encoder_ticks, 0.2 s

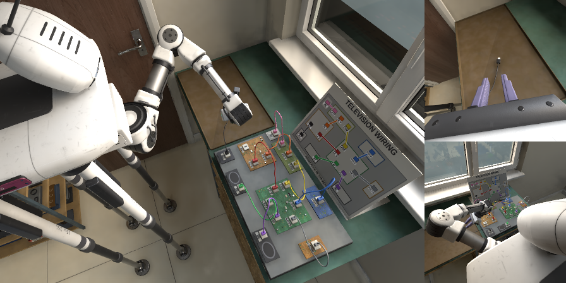R joints -51 117 106 130 -84 -102 23, 626 95 126, 9 70 -71, 99 -13 0, 27. Torso joints 595. Base. Camera 377 -591 1006, 11 54 -83, 93 -36 -11
1467,3379,3255,3522,1090,885,2315,27,595,0,0,2048

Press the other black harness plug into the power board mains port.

1434,3334,3295,3497,1187,902,2367,27,595,0,0,2048
